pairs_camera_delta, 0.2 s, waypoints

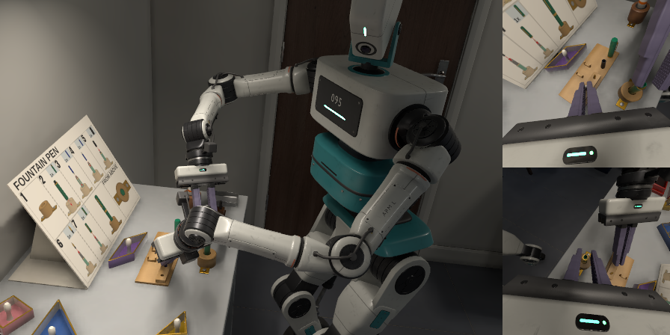R -109 159 1178, 13 97 -20, -95 7 -31, 22. L -209 225 1158, -42 42 80, 82 -21 54, 6. Camera 782, 7 -89 -45

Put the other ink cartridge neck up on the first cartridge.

R: position x=-1 y=-15 z=-2 rotation rx=+0.2 ry=-0.3 rz=-0.1 | L: position x=+1 y=-13 z=-6 rotation rx=-0.4 ry=-0.2 rz=+0.2 grip=-1
